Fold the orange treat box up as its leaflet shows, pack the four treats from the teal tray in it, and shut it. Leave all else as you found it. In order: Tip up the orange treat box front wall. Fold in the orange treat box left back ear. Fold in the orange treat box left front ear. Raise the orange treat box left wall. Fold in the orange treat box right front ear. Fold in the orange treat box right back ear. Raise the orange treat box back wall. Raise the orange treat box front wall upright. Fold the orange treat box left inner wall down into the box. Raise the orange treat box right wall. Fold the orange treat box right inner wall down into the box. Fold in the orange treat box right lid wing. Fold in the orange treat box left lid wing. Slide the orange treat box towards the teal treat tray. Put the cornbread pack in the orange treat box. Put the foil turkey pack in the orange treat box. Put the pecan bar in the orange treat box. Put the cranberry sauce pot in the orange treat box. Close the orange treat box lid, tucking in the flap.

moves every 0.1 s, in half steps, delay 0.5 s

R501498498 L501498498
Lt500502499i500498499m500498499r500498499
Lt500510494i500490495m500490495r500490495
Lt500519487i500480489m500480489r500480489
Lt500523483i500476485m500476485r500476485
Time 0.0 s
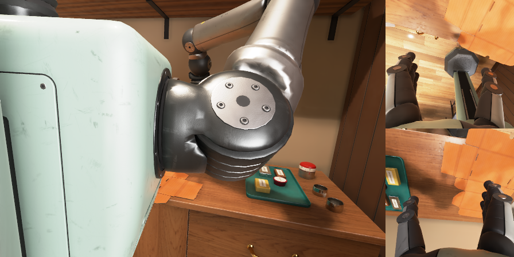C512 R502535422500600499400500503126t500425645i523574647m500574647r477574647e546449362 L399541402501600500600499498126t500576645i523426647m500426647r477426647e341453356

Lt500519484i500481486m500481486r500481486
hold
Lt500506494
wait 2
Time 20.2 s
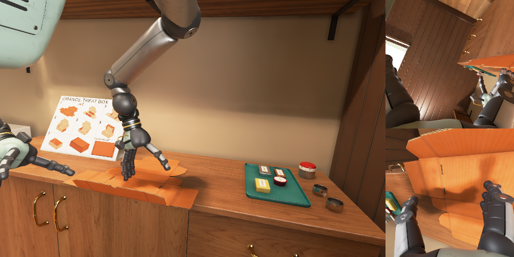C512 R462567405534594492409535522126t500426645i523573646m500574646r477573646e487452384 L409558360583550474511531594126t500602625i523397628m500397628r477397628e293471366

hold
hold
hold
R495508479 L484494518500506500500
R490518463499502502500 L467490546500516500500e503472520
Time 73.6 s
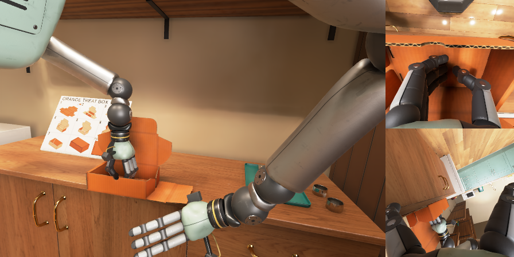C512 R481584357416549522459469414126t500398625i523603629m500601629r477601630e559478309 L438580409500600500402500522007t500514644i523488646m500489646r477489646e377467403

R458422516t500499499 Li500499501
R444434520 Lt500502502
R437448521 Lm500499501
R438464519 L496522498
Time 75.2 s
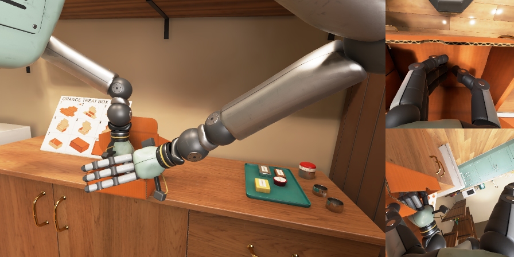C512 R450558370417550524458471414126t500397625i523603629m500601629r477601630e558476316 L438579409500600501402500522007t500513645i523488647m500488647r477488647e377467403

R553456489
R546468490
R531480493
R515490497
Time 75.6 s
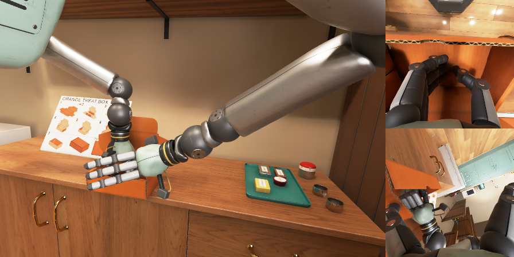C512 R455553369416550523458470414126t500397625i523603629m500601629r477601630e561471312 L438580409500600500402499522007t500513645i523488647m500488647r477488647e377467403

Lt500504502
Lt500505502m500497501
hold
hold
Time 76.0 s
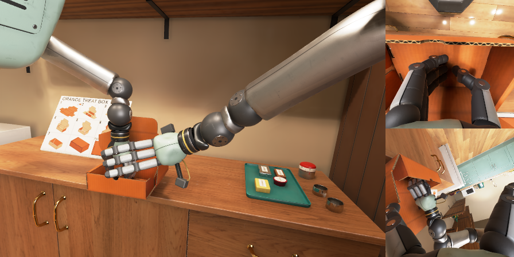C512 R465546367416550523459469414126t500397625i523603629m500601629r477601630e563463304 L438580409500600501402499522007t500513645i523488647m500488647r477488647e377467403

hold
R499500502
R498500504
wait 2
Lr500496501
Li500498500m500496501
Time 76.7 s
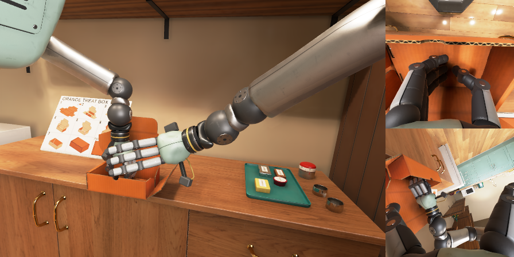C512 R465545367416550522459469414126t500397625i523603629m500601629r477601630e564463303 L438580409500600500402500522007t500513645i523488647m500489646r477488646e377467403

R501500503498504499500t500504503i500496502m500496502r500496502
R504500509497510496500t500507507i500491505m500492505r500492505 L495522497499500497500
R510498516495516493500t500510509i500489505m500490506r500490506 L495522497498500495500i500498501r500497502
R513498523492524489500t500511510i500491504m500489507r500489507 L495522497497500492500t500506503
R516498529491528486500t500512509i500495502m500489508r500489508 L496522498497500489500
R518498530489530487500t500512508i500494504m500489507r500489507 L496524498497500489500i500499501
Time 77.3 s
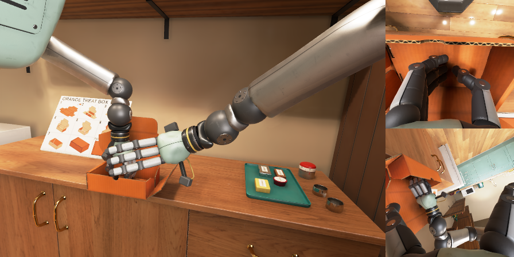C512 R465545367417550523458469415126t500398625i523601630m500600630r477599631e564463303 L438580409500600500402500522007t500513644i523488646m500488646r477488646e377467403

R518498530489530487500t500512508i500491506m500489507r500489507 L496524498497500489500i500501500m500499501
R518498530488530489500t500511507i500489507m500489506r500488506 L497524496497500489500t500507504m500501500e482510500
R518500530485530490500t500511505i500489507m500489504r500489504 L499524497497502492500t500508504m500502499r500499500e489510499
R518500530485530490500t500511503i500488505m500489502r500489502 L499524497497502492500m500503499
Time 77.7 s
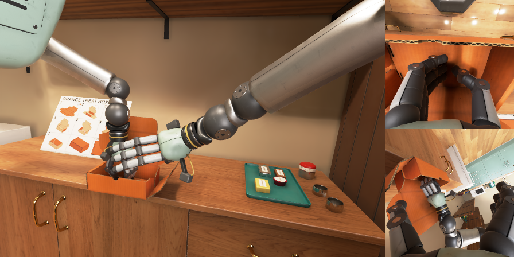C512 R469545372425558534442469425126t500409635i523589637m500587638r477587639e564461301 L437580409504600500402504521009t500513644i523487647m500486647r477487647e373467404

R519498528487530491500t500509502i500488503m500490501r500490501 Lt500509505r500501500
R517500527486528493500t500504501i500489501m500490500r500490500 Lr500502499
R518500525483528493500i500490500m500490500r500490500 Lt500510505
R521500529483528493500t500504500i500490500m500490500r500490500e498496533 Lt500511505
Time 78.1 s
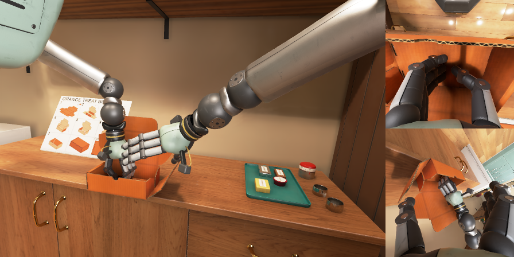C512 R473545379439567543424468443126t500422643i523579644m500574646r477573646e564461302 L437580409509600499403509522008t500512644i523487647m500486647r477486648e369467404

R522502527482526495500t500507500i500490500m500490500r500490500
R520502526481526497500t500510500i500490500m500489500r500489500
R521504525481526497500t500511500i500490500m500489500r500489500 Lt500512506
R523504525482526500500t500511500i500489500m500489500r500489500
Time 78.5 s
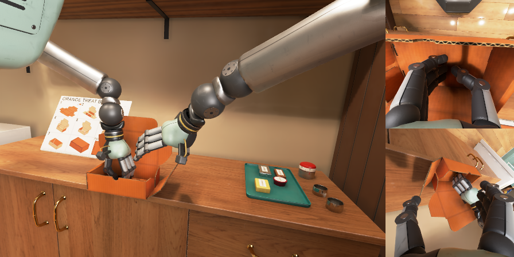C512 R478546385454575547412468465113t500429645i523564647m500560647r477559647e564461306 L437580409511599498403511522006t500511644i523487647m500488647r477487647e368467404

R525504525481524501500t500510499i500489500m500488500r500489500 Lt500512506
R526506523481522501500t500510499i500489500m500488500r500489500
R528506519480518503500t500511500i500489500m500488500r500489500 Lt500512505
R530508516481514506500t500511500i500489500m500489500r500489500
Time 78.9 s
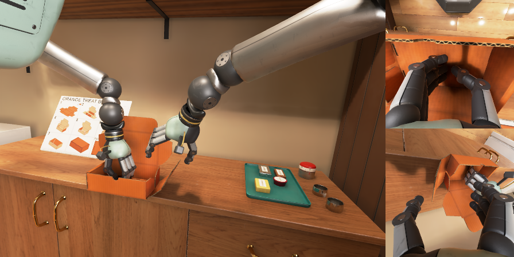C512 R483546390465583544406467488091t500439646i523551647m500547647r477547647e563461313 L437579409511599498403511522006t500512644i523487647m500488647r477488647e368467404

R534512513481510506500t500511500i500489500m500488500r500488500
R535514507482504509500t500510500i500488500m500494500r500494500
R533518502488498514500t500510500i500494500m500495500r500495500
R532526499494496520500t500511500i500494500
